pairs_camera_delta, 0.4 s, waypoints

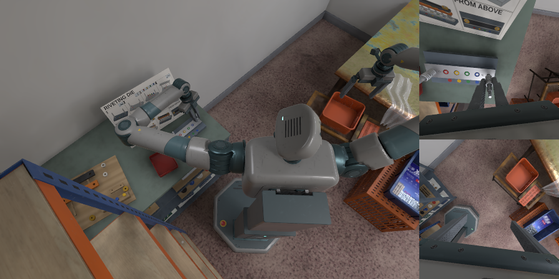R 711 -215 1111, 3 42 91, 100 2 -4, 128. L -77 -128 1354, 25 52 82, 53 -78 33, 20. Base. Camera 1253, -3 -42 -91

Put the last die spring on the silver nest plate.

R: position x=+0 y=+0 z=+0 rotation rx=-0.1 ry=+0.0 rz=+0.0 | L: position x=+1 y=+4 z=+7 rotation rx=+0.1 ry=-0.1 rz=+0.1 grip=-20 | base forward=+0 left=+0 turn_left=+0.0
